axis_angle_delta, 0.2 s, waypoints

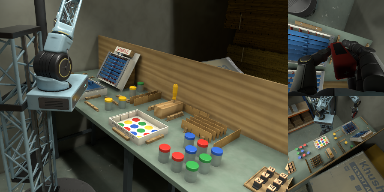R -119 621 216, -13 11 -99, -81 56 17, 36, tips 0 -25 174, 30 25 178, 0 35 179, -30 -2 173. Base. Camera 481 -1136 672, 2 93 -37, 100 0 6

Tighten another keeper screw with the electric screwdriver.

position: 0.0 0.0 -0.7; rotation: 0.48 -0.87 -0.14 0.4; gripper: 2.1; thumb: 0.0 1.8 -0.6; index: 0.0 -1.5 -0.5; middle: 0.0 -2.0 -0.5; ring: 0.0 0.0 0.0
base: 0.0 0.0 0.0
